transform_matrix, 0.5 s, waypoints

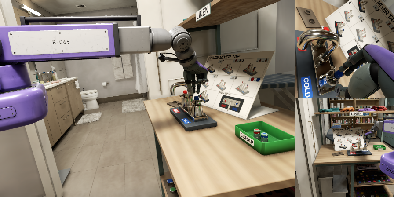R 668 -128 148, 0 0 -100, 92 38 0, 26, tips 14 27 122, 24 68 123, 6 69 123, -8 31 78, -18 32 70. Base. Camera 180 -666 304, 45 87 -22, 87 -48 -13
matrix: -0.384 0.923 -0.003 0.668 0.923 0.384 0.000 -0.128 0.001 -0.003 -1.000 0.148; gripper: 0.026; thumb: 0.014 0.027 0.122; index: 0.024 0.068 0.123; middle: 0.006 0.069 0.123; ring: -0.008 0.031 0.078; little: -0.018 0.032 0.070
base: 0.000 0.000 0.000

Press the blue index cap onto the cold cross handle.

matrix: -0.384 0.923 -0.001 0.631 0.923 0.384 -0.001 -0.117 -0.001 -0.002 -1.000 0.224; gripper: 0.061; thumb: 0.015 0.008 0.122; index: 0.024 0.087 0.123; middle: 0.006 0.087 0.123; ring: -0.008 0.031 0.077; little: -0.018 0.032 0.071
